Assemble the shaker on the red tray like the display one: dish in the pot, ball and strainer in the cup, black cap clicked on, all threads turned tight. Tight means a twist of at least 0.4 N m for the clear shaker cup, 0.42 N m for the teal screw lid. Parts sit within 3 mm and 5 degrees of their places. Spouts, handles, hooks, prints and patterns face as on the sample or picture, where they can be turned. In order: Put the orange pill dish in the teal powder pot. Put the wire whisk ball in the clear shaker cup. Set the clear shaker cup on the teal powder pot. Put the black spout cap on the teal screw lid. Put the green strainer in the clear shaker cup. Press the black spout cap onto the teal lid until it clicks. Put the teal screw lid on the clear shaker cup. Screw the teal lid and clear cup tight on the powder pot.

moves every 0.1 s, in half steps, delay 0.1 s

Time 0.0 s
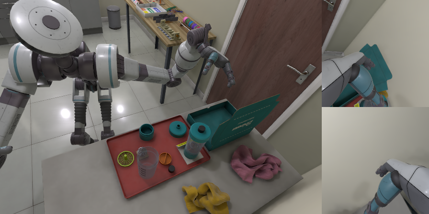C548 R407615290596528500503491400119t521486652i530630654m506630655e317710341 L578618409486526404405471506119t521513652i530370654m506370654e541701507

hold
R500494502 L500496500
R500482502e490478502 L500484502e506492487
R500464502e483460505 L501468504e508480480
R498450502498500500500e483444505 L498452502e511466475
R498442502e486440503 L498444502500500500500e516456477
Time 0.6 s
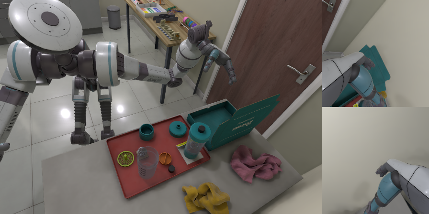C548 R407609290596528500503491400119t521486652i530630654m506630655e316706341 L579614410486526404405471506119t521513652i530370654m506370654e542699505

R500444500e490442502 L500444500e514456477
R500450500e491446504 L500450500e511458482
R500456500e491452506 L500454498e509462482
R500456500e493452505 L500454500e509462482
R500456498e493452505 L500456500e509462482
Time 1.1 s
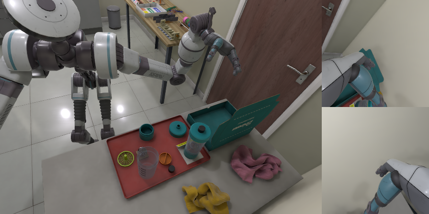C548 R407597290596528500503491400119t521486652i530630654m506630655e313691342 L578602410486526404405471506119t521513652i530370654m506370654e545688500

R500460498e493454505 L502458498e506464480
R500462498e491458508 L502462498e506468478
R500474498e491466514 L502472498e502476477
R500488498502500500500e490480512 L500486498e502490477
R502500498 Le501498484
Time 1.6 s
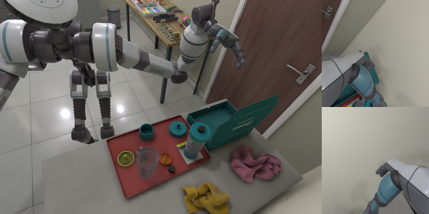C548 R406587290596528500503491400119t521486652i530630654m506630655e311680344 L579591409486526404405471506119t521514652i530370654m506370654e547680494

R502504498
hold
hold
hold
B493500506
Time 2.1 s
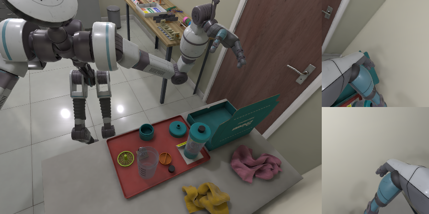C548 R407587290596528500503492400119t521486652i530630654m506630655e310679344 L578591409486526404405471506119t521514652i530370654m506370654e547680492

B480500517
B464499531
B451498542
B443498548
B443498548
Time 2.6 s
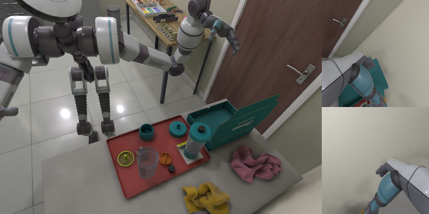C548 R421588306596528510513492401119t521486652i530630654m506630655e318679350 L581591441495526404404471497119t521514652i530370654m506370654e543680516

B449498542
B462498532
B479499519
hold
hold
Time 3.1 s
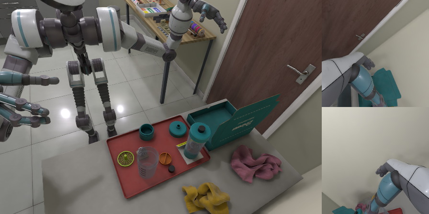C548 R435586332594528520523491403119t521486652i530630654m506630655e330679364 L578591485506525403405471486119t521514652i530370654m506370654e531680557

hold
hold
hold
hold
hold
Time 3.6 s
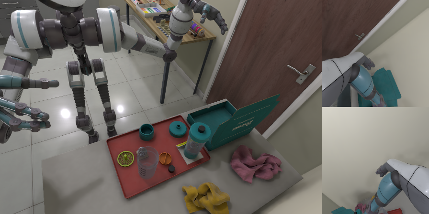C548 R435587330594528520523491403119t521486652i530630654m506630655e330679363 L579591483506526404405471486119t521514652i530370654m506370654e531680557

hold
hold
hold
hold
Li499500500m500508500
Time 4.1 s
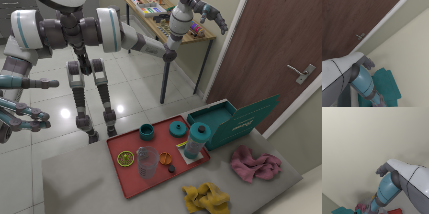C548 R435587330594528520523491403119t521486652i530630654m506630655e330679363 L579591482506526404405471486119t521514652i530370654m506370654e531680557

Li496500500m500532494
Li493500499m501561471
Li493500499m502563446
Lm502538452
hold
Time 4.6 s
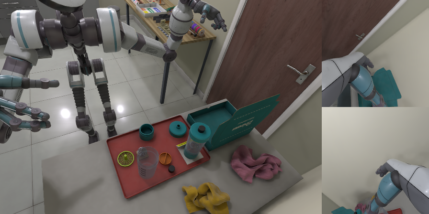C548 R435587330594528520523492403119t521486652i530630654m506630655e330679363 L579591482506526404405471486088t521514652i522371653m507440613e531680557

Lm501503491
Lm501501494
hold
R502502500t500502501i500498501m500498500 L498498498t500498501i500509502
R507510503t500505501i500495501m500495500 L492494491t500494501i500513502
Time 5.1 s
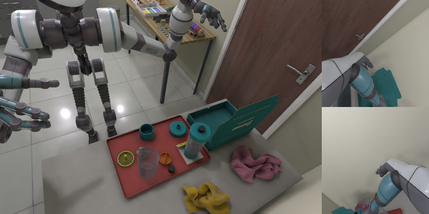C548 R436587330594528520523491403119t521486652i530630654m506630654e330679363 L579591482506526404405471486085t521514652i522371653m509445594e531680557

R514524507500502502500t500504501m500495500 L482486479502502500500t500491501i500514501
R523544512501504506500t500505501i500495500m500495500 L466476462505504497500t500489501i500511500
R534562516502506508500t500505501i500498500m500499500 L451464447507506495500t500489501i500510500
R543578522502508510500t500501500i500500499 L440458432509508494500i500510500
R550586525502508510500t500501500i500499500m500499500 L432456422511510496500t500496498i500511500
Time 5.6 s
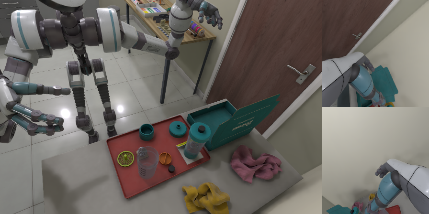C548 R441597333593532517521493402109t522494654i530622655m506624654e331684366 L571585474504529404404474488060t522499654i522392654m509445593e535674557

R552592526502508510500t500507501i500494501m500496500 L430458416511512496500t500494499i500511500
R554594526502508512500t499500500i500499500m500498500 L430464414511512494500t500491499i500511500
R552592526502508512500t500498500i500501500 L432474412511512494500t500490500i501511500
R552590526502508512500 L433482409511512494500t500489500i501511500
R552592526502508512500 L435492407511512494500t500489500i501511500
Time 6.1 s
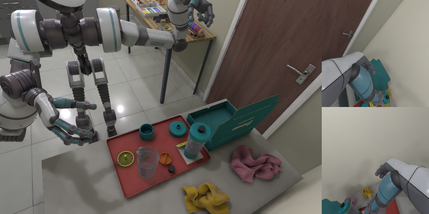C548 R453619338591539512515496401106t521495654i530621655m506622654e335695373 L555577454498538407402479494043t522490653i522407655m509445593e547653552

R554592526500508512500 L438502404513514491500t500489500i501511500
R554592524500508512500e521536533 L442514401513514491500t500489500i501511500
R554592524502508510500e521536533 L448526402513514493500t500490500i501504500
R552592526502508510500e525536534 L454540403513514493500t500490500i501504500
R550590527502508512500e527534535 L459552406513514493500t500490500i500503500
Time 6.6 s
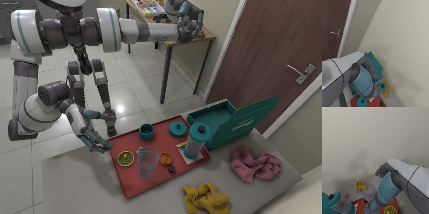C548 R468645345587548505507499400109t521493654i530622655m506622654e340705382 L538580427490550414401486504017t522472653i524423655m509445593e554633546

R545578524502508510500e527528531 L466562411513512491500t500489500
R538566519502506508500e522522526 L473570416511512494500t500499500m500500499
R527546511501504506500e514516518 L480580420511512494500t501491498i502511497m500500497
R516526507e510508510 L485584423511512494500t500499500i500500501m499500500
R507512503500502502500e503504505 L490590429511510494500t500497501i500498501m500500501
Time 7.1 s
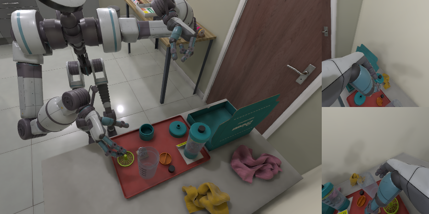C548 R477662350584554501502500400109t521493654i530622655m506622654e346712389 L530598406484560422401491513001t522460652i525431653m509445592e556622540

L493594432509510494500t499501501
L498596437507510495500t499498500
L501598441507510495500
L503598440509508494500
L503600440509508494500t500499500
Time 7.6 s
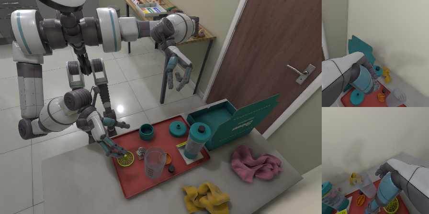C548 R478663350584555501501500400109t521493654i530622655m506622654e347712390 L528622389481567429402495521002t521459653i524427655m509445593e558617535

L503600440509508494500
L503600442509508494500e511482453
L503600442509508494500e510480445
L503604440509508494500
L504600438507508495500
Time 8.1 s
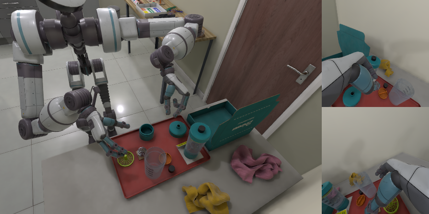C548 R477663350584555501501500400109t521493654i530622655m506622654e347712390 L528648375479574437404498528002t521458653i524427655m509445593e560611523

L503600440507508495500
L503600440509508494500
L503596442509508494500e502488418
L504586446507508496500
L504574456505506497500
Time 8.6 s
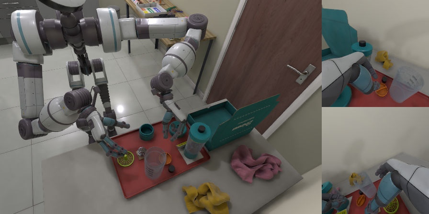C548 R477663350584555501501500400109t521493654i530622655m506622654e347712390 L528674360478580444406499535002t521458653i524426655m509445593e562604503

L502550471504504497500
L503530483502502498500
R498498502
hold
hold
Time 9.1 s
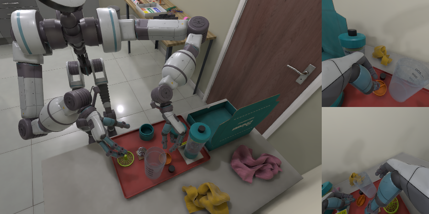C548 R477663350584555501501500400109t521493654i530622655m506622654e347712390 L529683354478582447408500538002t521458653i524426655m509445593e561604492

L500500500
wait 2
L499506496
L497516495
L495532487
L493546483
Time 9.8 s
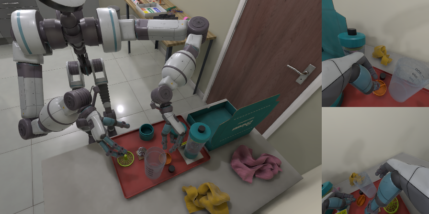C548 R477663350584555501501500400109t521493654i530622655m506622654e347712390 L528684354478582447408500538002t521458653i524426655m509445593e561604491

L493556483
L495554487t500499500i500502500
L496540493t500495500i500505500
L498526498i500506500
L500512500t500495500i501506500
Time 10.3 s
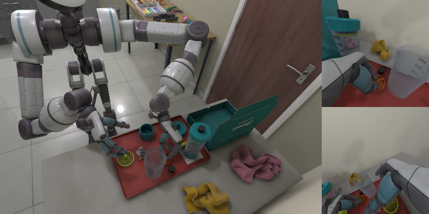C548 R477663350584555501501500400109t521493654i530622655m506622654e347712390 L527696350478582447408500538001t521457653i524427655m509445593e560607483

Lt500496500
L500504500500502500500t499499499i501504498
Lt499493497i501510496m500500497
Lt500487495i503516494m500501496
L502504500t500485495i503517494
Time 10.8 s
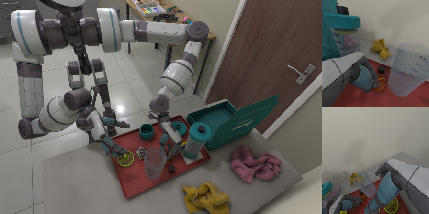C548 R477663350584555501501500400109t521493654i530622655m506622654e347712390 L527698350478582447408500539000t523453653i525432655m509445593e560608483

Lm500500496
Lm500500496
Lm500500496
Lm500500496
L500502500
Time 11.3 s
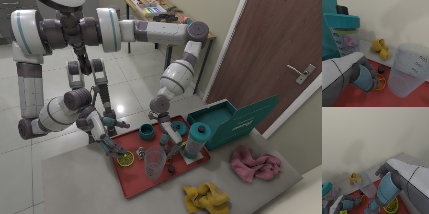C548 R477663350584555501501500400109t521493654i530622655m506622654e347712390 L527698350477582447408500539000t523452653i525434655m509446586e560608483

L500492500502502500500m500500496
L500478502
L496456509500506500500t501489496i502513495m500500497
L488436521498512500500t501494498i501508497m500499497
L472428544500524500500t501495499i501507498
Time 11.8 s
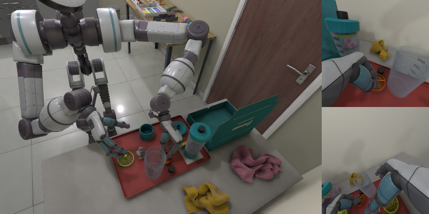C548 R477663350584555501501500400109t521493654i530622655m506622654e347712390 L527695350477582448408500540000t522451652i525434655m509446581e561606485

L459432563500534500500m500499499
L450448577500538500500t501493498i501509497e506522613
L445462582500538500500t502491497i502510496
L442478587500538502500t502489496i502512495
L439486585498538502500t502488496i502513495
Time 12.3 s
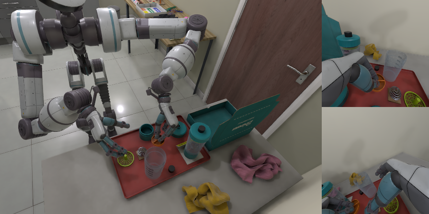C548 R477663350584555501501500400109t521493654i530622655m506622654e346712390 L516679367464582456423501563000t522452653i525434655m509445579e562608509

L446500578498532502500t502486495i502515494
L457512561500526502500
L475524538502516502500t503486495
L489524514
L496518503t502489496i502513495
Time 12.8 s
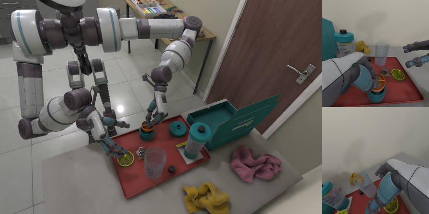C548 R477663351584555501501500400109t521493654i530622655m506622654e347712390 L503679384454582465440501580000t522451652i525434655m509445579e560618528

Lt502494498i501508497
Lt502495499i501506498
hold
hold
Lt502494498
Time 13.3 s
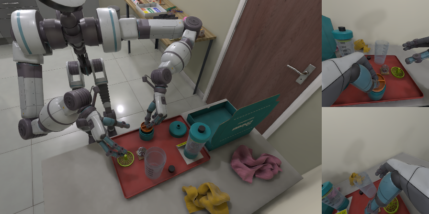C548 R477663350584555501501500400109t521493654i530622655m506622654e347712390 L503682384454582466441500581000t522452653i525433655m509444579e560618528

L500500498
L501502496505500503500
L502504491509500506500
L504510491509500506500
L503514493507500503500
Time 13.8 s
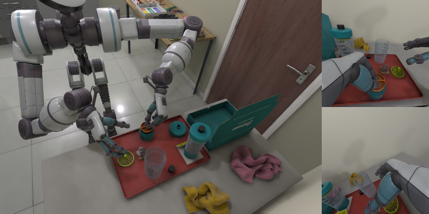C548 R477663350584555501501500400109t521493654i530622655m506622654e347712390 L503682384451582469441495580000t522452653i525433655m509444579e560617526

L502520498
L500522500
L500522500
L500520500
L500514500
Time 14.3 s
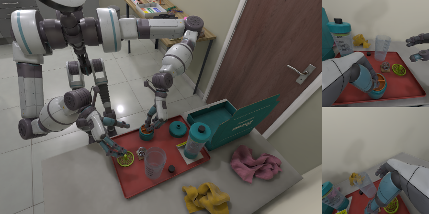C548 R477663350584555501501500400109t521493654i530622655m506622654e347712390 L503687383451582471441493580000t522452653i525433655m509444579e561615523

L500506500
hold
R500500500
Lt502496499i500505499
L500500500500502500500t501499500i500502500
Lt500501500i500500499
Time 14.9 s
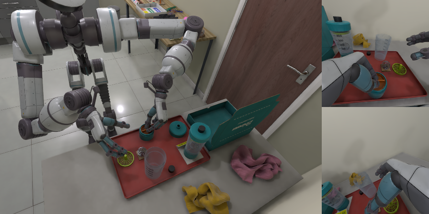C548 R477663350584555501501500400109t521493654i530622655m506622654e347712390 L503689383451582471441493580000t522452653i525433655m509444579e561615522

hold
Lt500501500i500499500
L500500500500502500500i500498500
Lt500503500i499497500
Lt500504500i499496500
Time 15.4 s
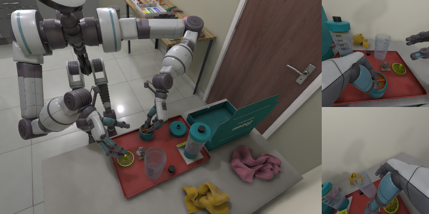C548 R477663350584555501501500400109t521493654i530622655m506622654e347712390 L503689383450582471442493581000t522454653i525431655m509444579e561615522

R502500498 L500498500500502500500i499495500m500500502
R507500493500496500500 L500488500m500501506
R513500481500490500500 L499476496500498500500m500501505
R528500464500484500500 L498466482496488501500t500504500i500496500m500501509
R540500445500476500500 L497464466494478501500t500508500i499493500
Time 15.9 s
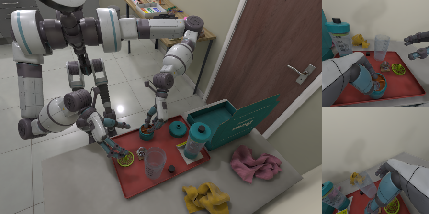C548 R479663349584555503504500400109t521493654i530622655m506622654e347711389 L503686383450582472442493581002t522458653i524426655m509445583e561615523

R554502430500468498500e504454450 L497478452492468502500t500510500i499490500m500500506
R558506421500464498500e506446446 L497494442490462502500t500511500i498489500
R554516424500464498500 L494504440488460502500t500511500i499489500m500500503e507480411
R550526433500464498500 L495502442486462503500t500512500i499489500
R541544447500466498500 L495504454488468502500t500511500i499489500
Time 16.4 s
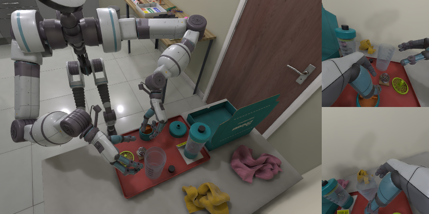C548 R491665333579555526531500405109t522493654i530622655m506622654e349700377 L503681370459578453423497563022t521471653i522412655m509446592e562609508

R531548459500470498500 L495500466492478500500
R518544476500478498500 L498500482496488499500
R510528488500486498500 L499500494i500499500
R505514497
R502504500
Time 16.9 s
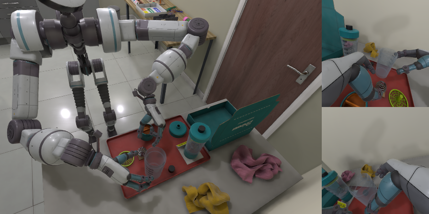C548 R498675325572554544552500415109t522493654i530622655m506622654e351694373 L503682362467575442413500549038t521482653i521402655m509446593e562607494

hold
hold
hold
hold
R507502503 L499506496
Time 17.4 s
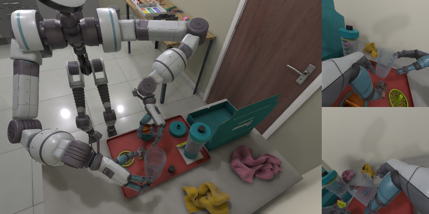C548 R498675325572554544553500415109t522493654i530622655m506622654e351694373 L503681362467575442413500549038t521482653i521402655m509446593e562607494

R516506507 L496516493
R529514515 L491530484
R538520519i500498500m500498500 L489542478
R541522522t500503500i500497500m500497500 L489546476
R539518523i500496500m500495500 L488544480t500498500i500502500
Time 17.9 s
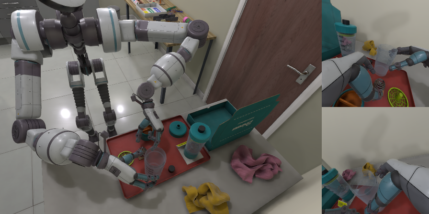C548 R504678328572554544553500415107t522493654i530620655m506622654e355695374 L501688359467575442413500550038t521482653i521402655m509446593e561608488

R530514519t500503499i500495500m500495500 L491532485t500495500i500505500
R521508512500500500500t500503499i500495500m500495500 L494520491i500505500
Rt500503500i500495500m500495500 L497508495t500496500i500505500
R502500502t500505500i500495500m500495500 Lt500497500i501505500
R498500500500502500500t500506500i500495500m500495500 Lt500497500i501505500
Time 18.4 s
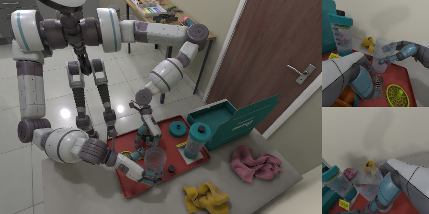C548 R510681331571554544553500415094t522499653i530613655m506614654e360697376 L499694356467575442413500550030t521477653i522407655m509446593e560610481

Ri500495500m500495500 L500500500500502500500t500497500i501505500
R500500500500502500500t500505500i500495500m500495500 Lt500497500i500505500
Rt500505500i501500500m500495500 Lt500501500i500501500
Rt499500500i500501500m500495500 Lt501494500i501506499m500500499
Rt500501500i500499500m499500500 Lt501488498i502512497m500501496
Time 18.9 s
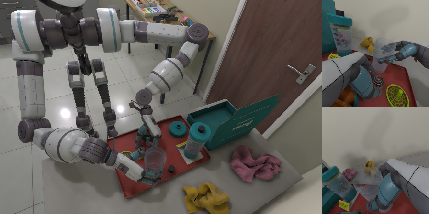C548 R510681331572554544552500414083t522505653i530609655m506607654e360697376 L499694356467575443414500550027t521476653i522412655m509446593e560609481

Rt500507501i500494500m500498500 Lt501483497i502516496
Rt501515500i500491500m500497499 Lm500500496
R500498500t501519500i500489500m500495499 L500498500t501483497i502516497m500500496
R500490500 L500492500m500500496
R500478500498502500500i500488500m500493500 L502480502m500500496
